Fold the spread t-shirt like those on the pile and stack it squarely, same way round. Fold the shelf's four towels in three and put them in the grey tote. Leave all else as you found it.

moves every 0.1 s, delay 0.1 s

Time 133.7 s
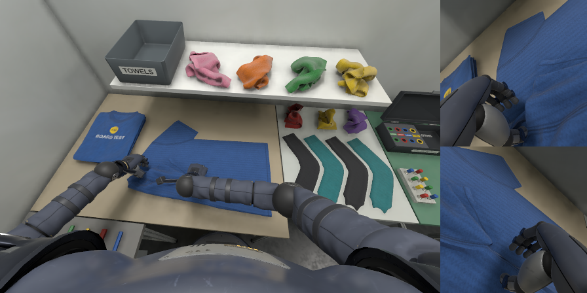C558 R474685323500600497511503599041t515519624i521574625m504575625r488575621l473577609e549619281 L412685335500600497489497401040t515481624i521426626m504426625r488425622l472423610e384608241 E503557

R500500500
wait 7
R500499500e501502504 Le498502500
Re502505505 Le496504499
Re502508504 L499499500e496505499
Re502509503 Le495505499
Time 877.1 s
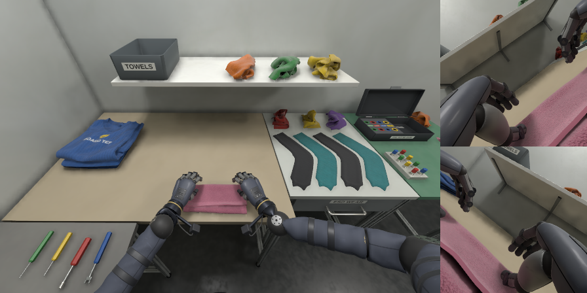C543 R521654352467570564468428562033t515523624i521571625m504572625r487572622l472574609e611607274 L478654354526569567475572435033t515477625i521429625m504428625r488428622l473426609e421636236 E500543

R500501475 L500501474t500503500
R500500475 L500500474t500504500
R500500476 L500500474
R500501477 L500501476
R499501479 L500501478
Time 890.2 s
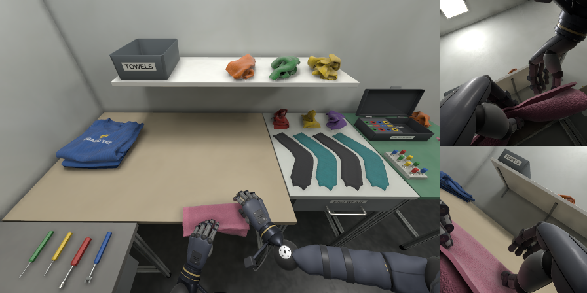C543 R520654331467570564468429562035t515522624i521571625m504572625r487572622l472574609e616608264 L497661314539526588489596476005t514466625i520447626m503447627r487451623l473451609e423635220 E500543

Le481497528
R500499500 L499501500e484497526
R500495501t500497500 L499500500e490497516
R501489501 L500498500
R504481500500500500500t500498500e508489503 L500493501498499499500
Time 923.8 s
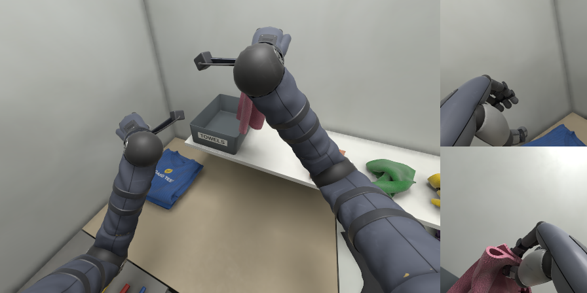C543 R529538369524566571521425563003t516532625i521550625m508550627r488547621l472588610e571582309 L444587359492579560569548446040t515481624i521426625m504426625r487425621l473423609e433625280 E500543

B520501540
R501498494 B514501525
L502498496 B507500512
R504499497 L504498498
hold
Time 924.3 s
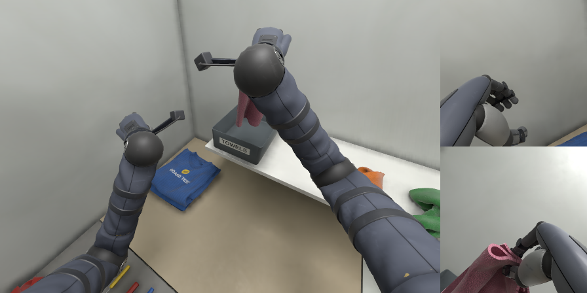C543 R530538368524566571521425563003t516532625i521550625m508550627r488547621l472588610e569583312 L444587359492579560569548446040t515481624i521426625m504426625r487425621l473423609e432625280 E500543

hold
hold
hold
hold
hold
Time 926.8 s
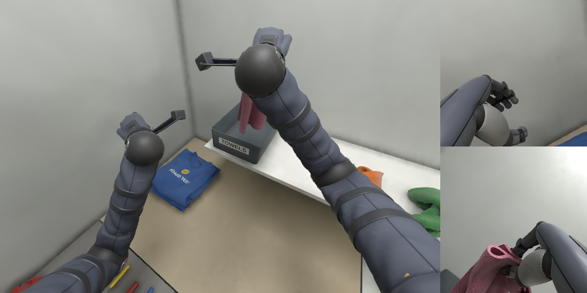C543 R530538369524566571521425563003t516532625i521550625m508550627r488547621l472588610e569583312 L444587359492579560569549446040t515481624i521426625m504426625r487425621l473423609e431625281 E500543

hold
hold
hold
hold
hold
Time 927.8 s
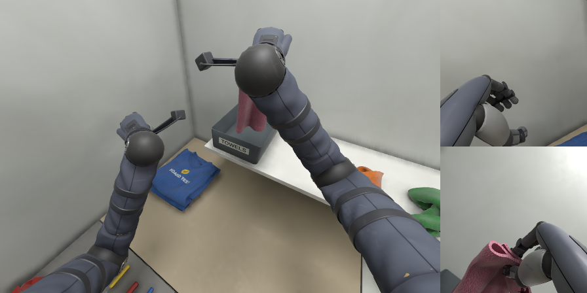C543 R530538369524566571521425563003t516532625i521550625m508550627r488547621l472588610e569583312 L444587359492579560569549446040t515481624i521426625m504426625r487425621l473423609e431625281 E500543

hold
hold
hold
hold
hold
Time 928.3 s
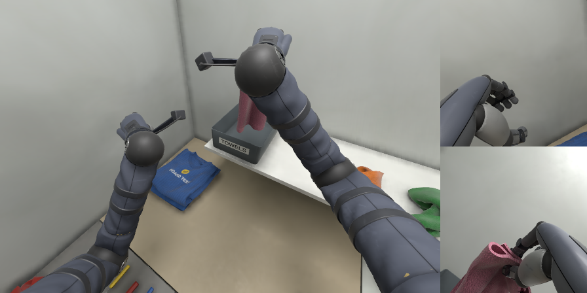C543 R530538369524566571521425563003t516532625i521550625m508550627r488547621l472588610e569583312 L444587359492579560569549446040t515481624i521426625m504426625r487425621l473423609e431625281 E500543

hold
hold
hold
hold
hold
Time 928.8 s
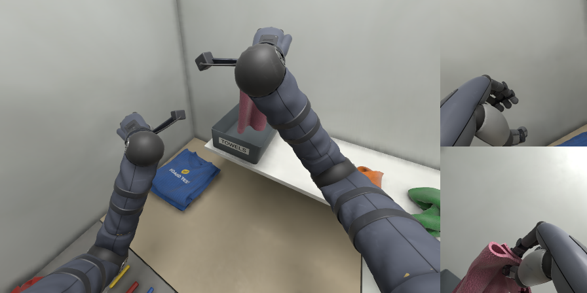C543 R530538369524566571521425563003t516532625i521550625m508550627r488547621l472588610e569583312 L444587359492579560569549446040t515481624i521426625m504426625r487425621l473423609e431625281 E500543

hold
hold
R501500504
R503500510
R506500517500501500500
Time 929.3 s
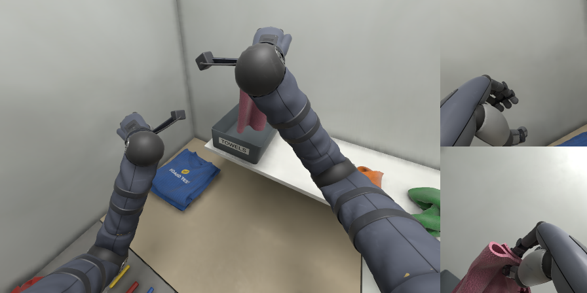C543 R530538369524566571521425563003t516532625i521550625m508550627r488547621l472588610e569583312 L444587359492579560569549446040t515481624i521426625m504426625r487425621l473423609e431625281 E500543

R508500523500502500500
R510500528500502500500
R510501531501502500500
R510501532501502500500
R511501532501502500500e504495501
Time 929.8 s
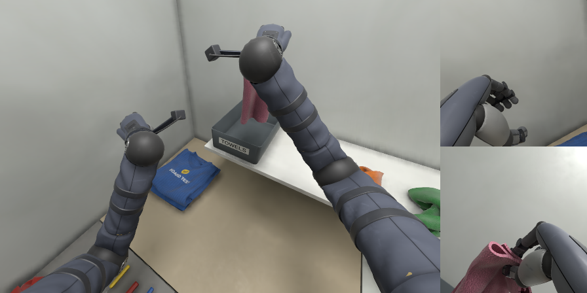C543 R535539384526566570523425562003t516532625i521550625m508550627r488547621l472588610e570582312 L444587359492579560569549446040t515481624i521426625m504426625r487425621l473423609e431625281 E500543

R511502531501502500500e503493502
R511503530500502500500e501493502
R511503530500502500500
R511503531500502500500
R512506532499502501500
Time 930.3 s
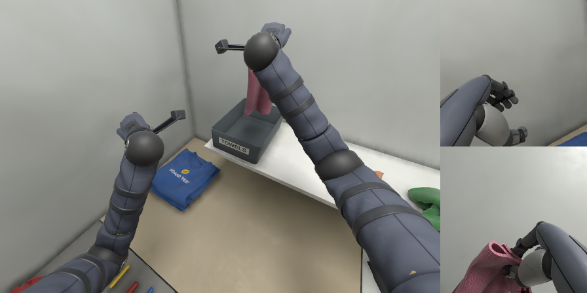C543 R541540401529566569526425561003t516532625i521550625m508550627r488547621l472588610e570578313 L444586359492579560569549446040t515481624i521426625m504426625r487425621l473423609e431625281 E500543

R513509532499503501500
R513511531499503501500
R512514530499503501500
R511516527499503501500
R510517523499503500500
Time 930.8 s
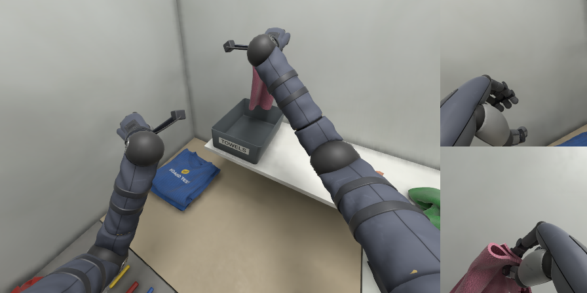C543 R548546418532569565530428562003t516532625i521549625m508550627r488547621l472588610e566574315 L444587359492579560569549446040t515481624i521426625m504426625r487425621l473423609e431625281 E500543

R507520519498501501500
R506524515497500501500
R505526511498500501500
R504526508498500501500
R503521506
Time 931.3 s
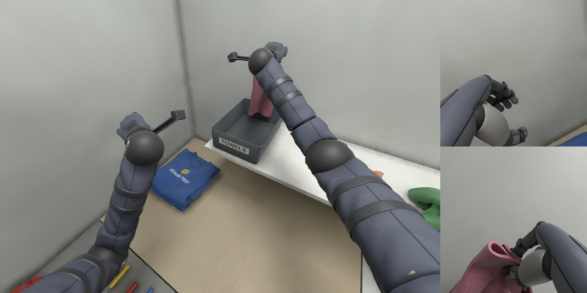C543 R552557426532572562533430564003t516532625i521549625m508550627r488547621l472588610e563574315 L444587359492579560569549446040t515481624i521426625m504426625r487425621l473423609e432625281 E500543

R501513503499500501500
R500507500e503500500
hold
hold
R500499500
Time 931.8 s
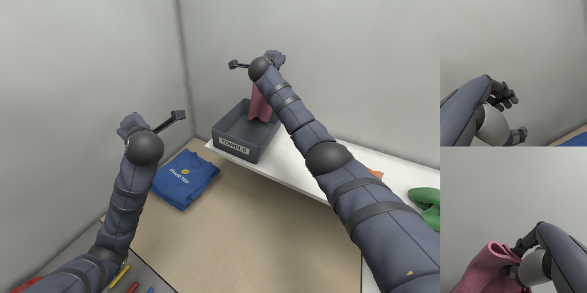C543 R553564428531573561533432565003t516532625i521549625m508550627r488547621l472588610e564575315 L444587359492579560569549446040t515481624i521426625m504426625r487425621l473423609e432625281 E500543

hold
hold
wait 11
R500503499499500500500
R499507498498501501500
R497513496497501502500
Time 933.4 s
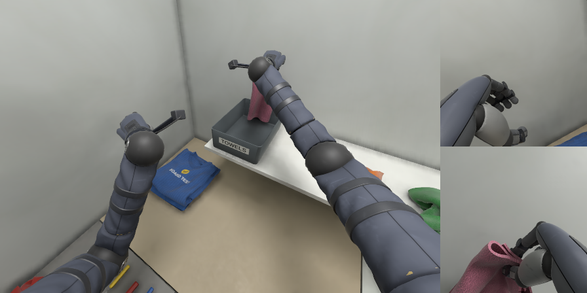C543 R553565428531574560534433566003t516532625i521549625m508550627r488547621l472588610e564575315 L444587359492579560569549446040t515481624i521426625m504426625r487425621l473423609e432625281 E500543

R494517493495501502500
R492518489494501503500
R491515486493501504500
R490514482491500504500
R488513480491500504500
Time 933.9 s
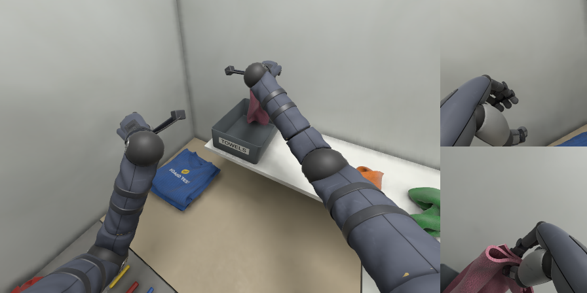C543 R549574422527581551539442571003t516532625i521549625m508550627r488547621l472588610e563579314 L444587359492579560569548446040t515481624i521426625m504426625r487425621l473423609e432625281 E500543

R488514480492500504500
R489514481492500504500
R489514481492500504500
R489514481493500504500
R490515482493500504500
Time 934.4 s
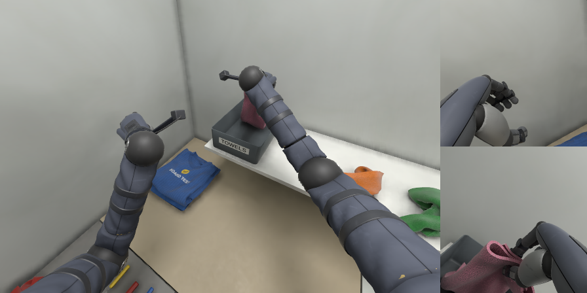C543 R542582411521590539542456579003t516532625i521549625m508550626r488547621l472588610e562585312 L444587359492579560569549446040t515481624i521426625m504426625r487425621l473423609e432625281 E500543

R491517483493500503500
R491518484493500503500
R491519485493500504500
R492520485493500504500
R492521486492500504500
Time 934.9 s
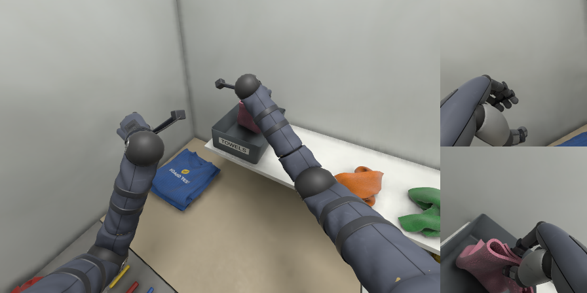C543 R537591403515594529545467583003t516532625i521549625m508550626r488547621l472588610e560591310 L444587359492579560569549446040t515481624i521426625m504426625r487425621l473423609e431625281 E500543

R492521486492500504500e499507497
R492521487492500504500
R494519489493500503500
R494517490494500503500
R496513493495500502500
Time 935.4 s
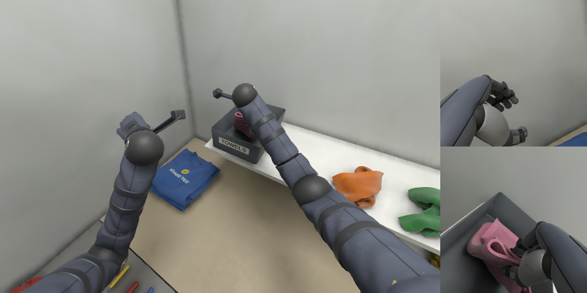C543 R532603395508599515547483587003t516532625i521549625m508550626r488547621l472588610e559596307 L444586359492579560569549446040t515481624i521426625m504426625r487425621l473423609e431625281 E500543

R498508496496500502500
R499504498
hold
hold
hold
R500502499
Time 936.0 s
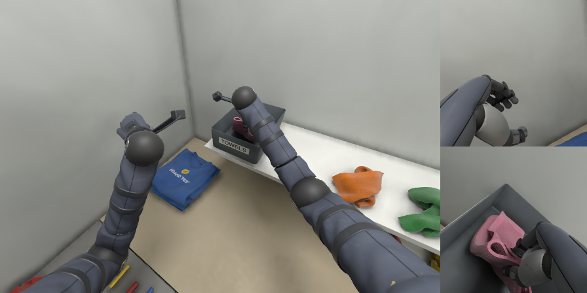C543 R531606393506599510547488587003t516532625i521549625m508550626r488547621l472588610e558597306 L444586359492579560569549446040t515481624i521426625m504426625r487425621l473423609e432625281 E500543

R499504498499501501500
R499508497497502502500
R498510496496502502500
R497511495496501502500
R497510495497501502500
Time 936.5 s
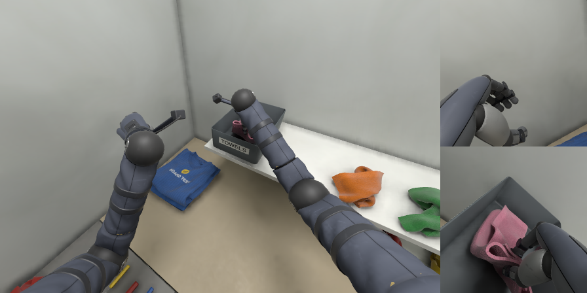C543 R531610391503600506549493587003t516532625i521549625m508550626r488547621l472588610e557598306 L444586359492579560569549446040t515481624i521426625m504426625r487425621l473423609e432625281 E500543

R499508496497501501500
R500506498498501501500
R500503499
hold
hold
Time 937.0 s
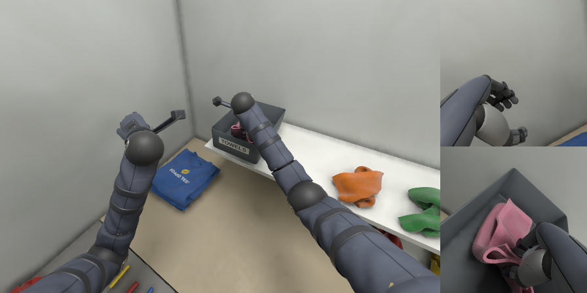C543 R530613390501600503551497586003t516532625i521549625m508549626r488547621l472588610e556600305 L444586359492579560569549446040t515481624i521426625m504426625r487425621l473423609e432625281 E500543

Rt504539482
Rt503529488i499492496m496495496r500504501l500499500
Rt500508496i500509501m496508499r499514501l500493501
Rt500492499i501519501m498517500r498525502l501487500
Rt500489499i501518500m499516499r499519500l501489499
Rt500486500i501518498m499516499r500509499
Rt500493500i500508499m499509499r501504499l499501499
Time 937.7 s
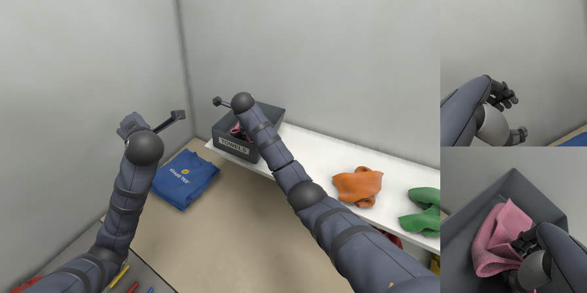C543 R530613390501600503551497586026t515526624i521567626m505565625r486569623l473573610e556600305 L444586359492579560569549446040t515481624i521426625m504426625r487425621l473423609e432625281 E500543

Rt500498500i500503500m500504500r501503499l500501499
Ri500499501
hold
Rt500501500i500499500
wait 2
R500496500
R500491500
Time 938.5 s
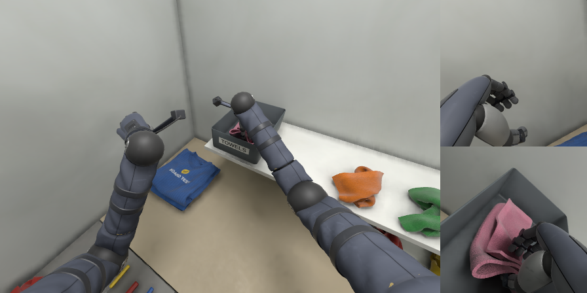C543 R530613390501600503551497586035t515522624i521571625m504571625r487572621l473574609e556600305 L444586359492579560569549446040t515481624i521426625m504426625r487425621l473423609e432625281 E500543

R500485500
R499480499501500499500
R499475499
R500473499501500499500
R501473500503499499500
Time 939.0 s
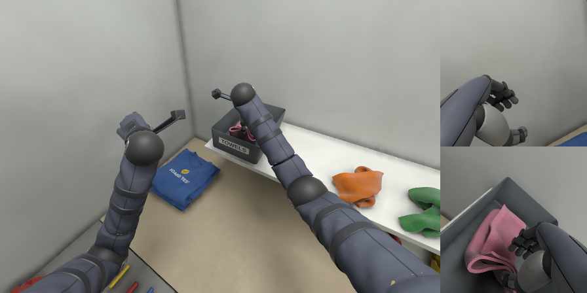C543 R530606390502600504551496586034t515522624i521571625m504571625r487572621l473574609e556596307 L444586359492579560569549446040t515481624i521426625m504426625r487425621l473423609e431625281 E500543

R503474501505498498500
R506474502505498497500
R509474503505498496500
R510477503505498497500
R510480503505498498500
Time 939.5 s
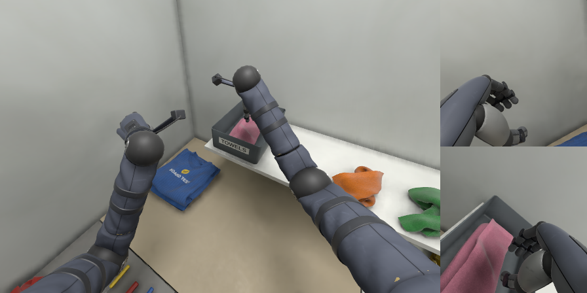C543 R532590391507599512548487587034t515522624i521571625m504571625r487572621l473574609e557591310 L444586359492579560569549446040t515481624i521426625m504426625r487425621l473423609e432625281 E500543

R508486503504498498500e509494502
R505490502
R502495501
hold
R500500500
